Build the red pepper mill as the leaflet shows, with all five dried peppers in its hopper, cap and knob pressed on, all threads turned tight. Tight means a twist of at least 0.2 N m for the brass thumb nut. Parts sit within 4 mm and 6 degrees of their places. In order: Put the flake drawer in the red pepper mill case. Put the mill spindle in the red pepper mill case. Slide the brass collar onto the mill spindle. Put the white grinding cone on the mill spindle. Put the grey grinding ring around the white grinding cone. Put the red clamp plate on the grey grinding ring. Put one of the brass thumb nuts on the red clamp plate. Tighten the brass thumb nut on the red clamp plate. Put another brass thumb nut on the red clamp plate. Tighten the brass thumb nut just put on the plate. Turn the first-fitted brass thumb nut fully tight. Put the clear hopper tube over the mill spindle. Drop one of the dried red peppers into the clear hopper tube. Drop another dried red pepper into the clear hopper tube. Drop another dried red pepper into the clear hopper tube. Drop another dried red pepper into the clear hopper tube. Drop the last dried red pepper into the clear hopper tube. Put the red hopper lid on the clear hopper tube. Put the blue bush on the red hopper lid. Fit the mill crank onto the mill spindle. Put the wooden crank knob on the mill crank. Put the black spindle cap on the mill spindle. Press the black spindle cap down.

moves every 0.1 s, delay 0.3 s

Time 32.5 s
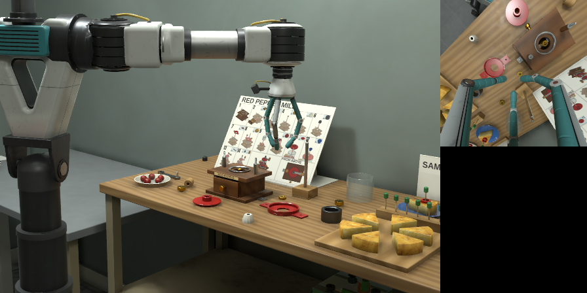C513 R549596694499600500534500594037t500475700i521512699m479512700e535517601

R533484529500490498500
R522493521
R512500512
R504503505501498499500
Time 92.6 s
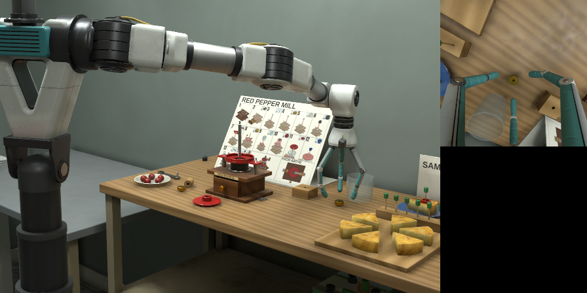C513 R593633685500600500426500567076t500457700i539522700m461522700e531532620

Rt500503500i495497500m505497500
R498499499t500504499i495497499m505497499
R497504499t500511497i488493496m512493496
R496511499t500500499i499500500m501500500
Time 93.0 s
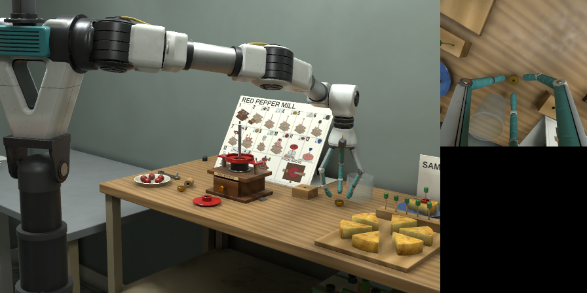C513 R593633685500600500426500567048t500471700i527516700m473516700e531532620

R496514499t500496501i503502501m497502501
R497513499m494503502
R498509498
R498506498
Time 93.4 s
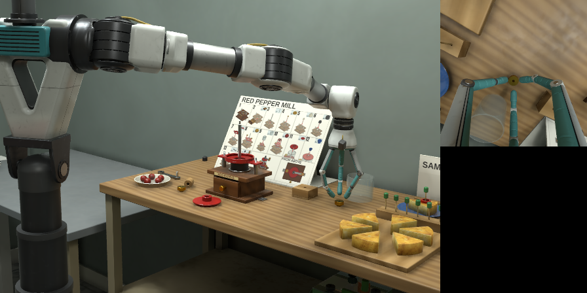C513 R593635685500600500426500567030t500478698i518511697m482511697e531533621

hold
hold
hold
hold
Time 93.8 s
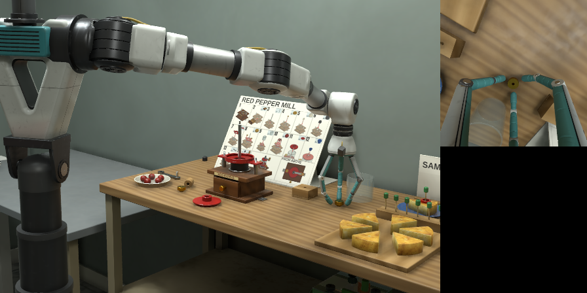C513 R593639685500600500426500567043t500472699i524514699m476514699e530535623

Rt500506500i496497500m504498500
Rt500511500i491494500m509495500
Rt500512500i490494500m510494500
Rt500501500i499500500m501500500
Rt500505498i494497498m505497498
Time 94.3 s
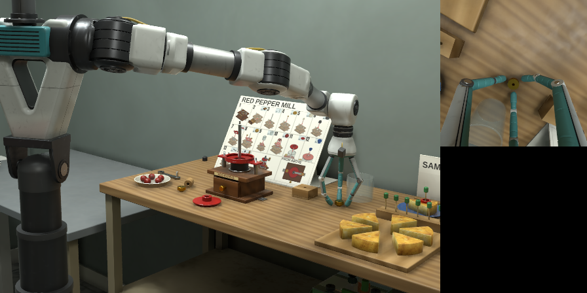C513 R593639685500600500426500567038t500475700i522513699m478513699e530536623

Rt500509496i488493495m511493495
Rt500515495i482489493m518490493
Rm517490494
R495492499i484490494e499497505
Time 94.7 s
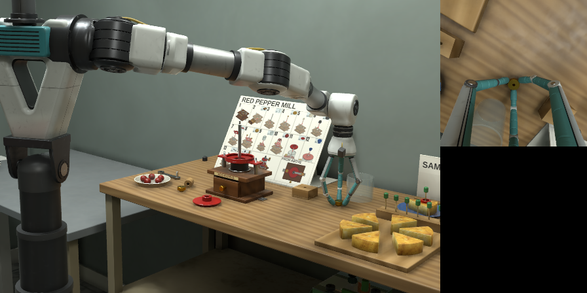C513 R593639685500600500426500567023t500482699i516509699m484509699e530536623

R492481500500499500500
R481470503500496500500
R465465507500492500500i483491494
R452463512500489500500
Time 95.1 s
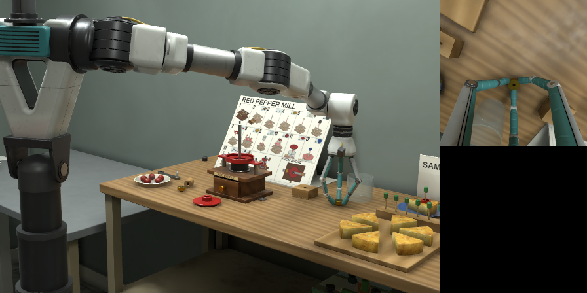C513 R593639685500600500426500567021t500484698i515509699m485509698e530535623

R444463514500487500500
R441464516500486500500
R440464516500486501500
R441464516500487501500e502488493
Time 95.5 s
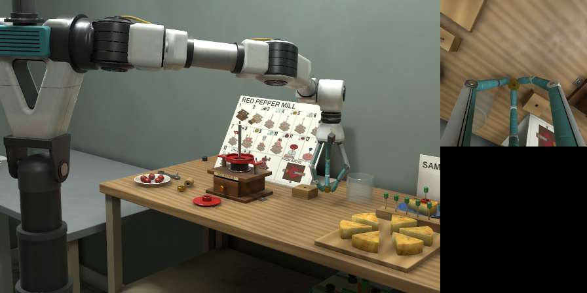C513 R582628688500600500420501560021t500484698i515509699m485509698e533529614

R441464515500487501500
R441465515500487501500
R441465516500486501500
R442465516500486500500t500510497i487492495m514492495
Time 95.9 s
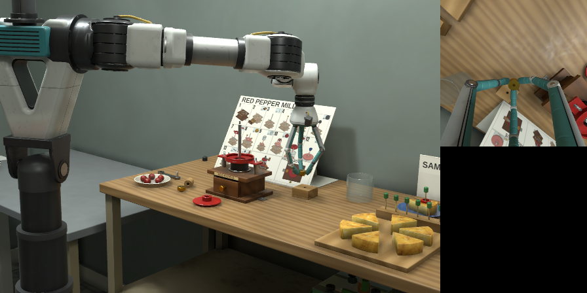C513 R563617694501600500412501547021t500484698i514509699m485509699e534524608

R442466516500486500500t500508498i489493496m511494496
R447474514500488500500t500509498i487492496m513493496
R458489511500490501500t500511497i485491495m515492495e499495511
R471503506t500513496i483490494m516491494e498499509
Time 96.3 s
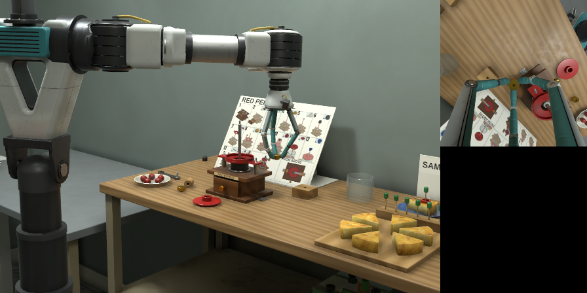C513 R544606700501600500405501532021t500484698i515509699m485509699e535521608

R484509503500497501500
R492509501m516490494
R497506499
hold
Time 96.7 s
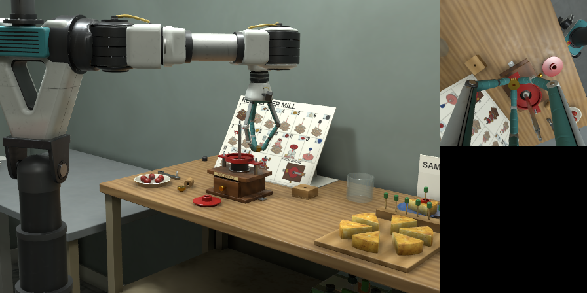C513 R531602703500600500402500522021t500484698i515509699m485509699e534520611

R499500499
hold
hold
hold
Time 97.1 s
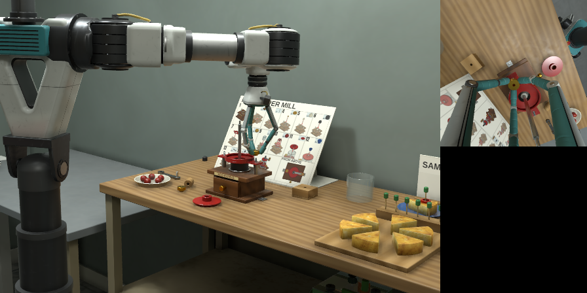C513 R530605704500600500402500522021t500484698i515509699m485509699e534521612

hold
R500499500
hold
hold
R499498499
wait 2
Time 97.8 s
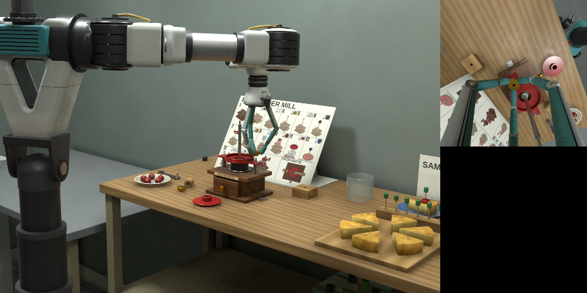C513 R530605704500600500402500522021t500484698i515509699m485509699e534521612

R499500499499499499500
R499503498
R498506498499500500500
R498507498
hold
R498502499
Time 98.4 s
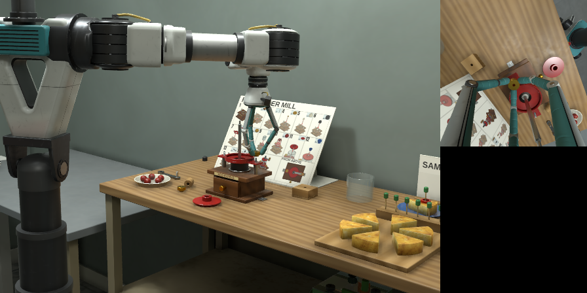C513 R530606704500600499402500521021t500484698i515509699m485509699e534521612

hold
hold
hold
R499501499t500511497i484491494m516491494
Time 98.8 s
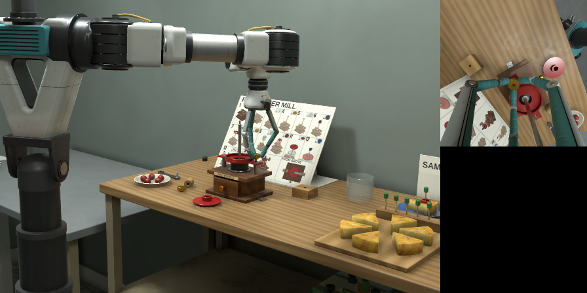C513 R530608703500600499402500522021t500484698i515509699m485509699e534522613

R499504499500502500500t500510498i485492495m514492495
R499504499500514499500t500509498i486493495
R498502499500528499500m513493495
R498499499500539499500t500507498i489494496m511494496
R498499499500544500500t500505498i491496497m508495497
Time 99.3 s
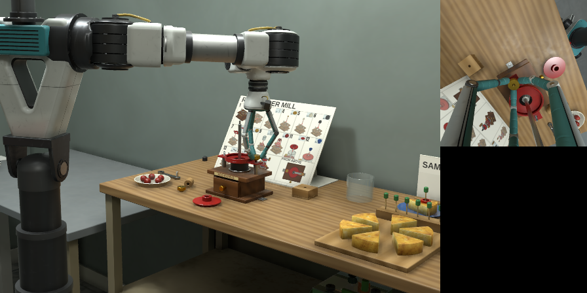C513 R530609703500600499403500523021t500484699i514509699m485509699e534522613

R499499499500545500500e500500502
R499499499500545499500
R499499499500545499500t500505499i491496497
R499498499500543500500
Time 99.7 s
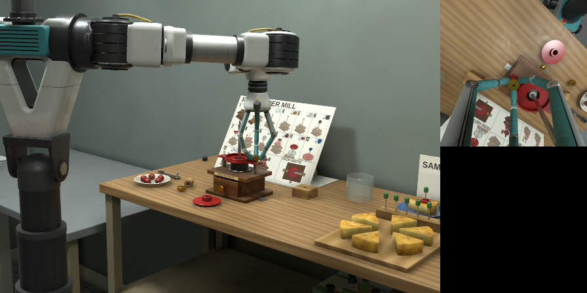C513 R530609703500600499421501561022t500483699i515509699m485509699e534523613

R499498498503531503500
R500498498507518507500
R500498497509507509500
R501498497509506510500
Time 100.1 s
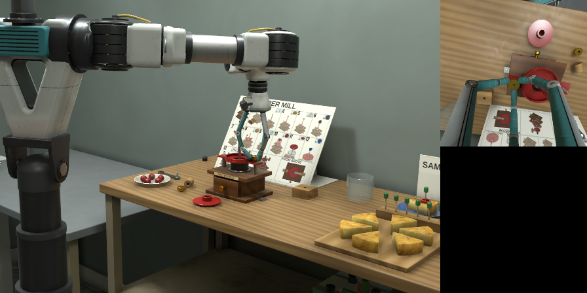C513 R530609703500600499460501592022t500483699i515509699m485510699e534523613

R500498498505522508500m507494498
R499498499500542507500e501499492
R498498499495558507500
R498498500493565507500
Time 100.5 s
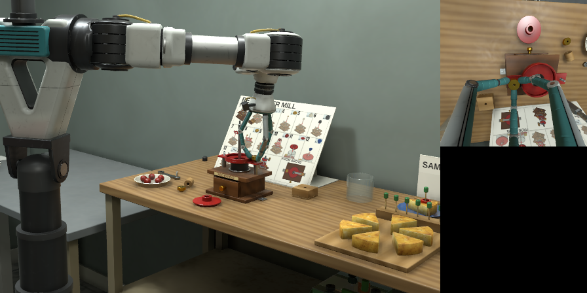C513 R530609703490599508473489596022t500483699i515509699m485510699e535523607

R498499500493567508500
R498499500493568507500e500499500
R499498499492568507500
R498498499492568507500
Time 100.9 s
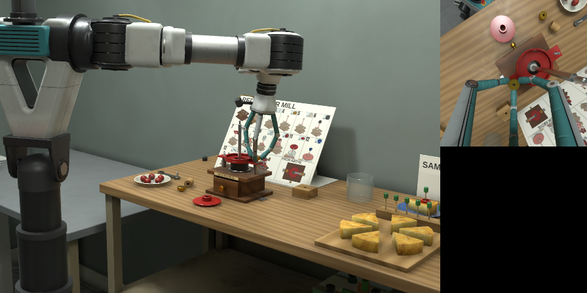C513 R530609703489599510536494593022t500483699i515509699m485509699e535523605

R498499499492568508500
R498498499493568508500
R499498499493568507500e501497500
R498498499492568507500
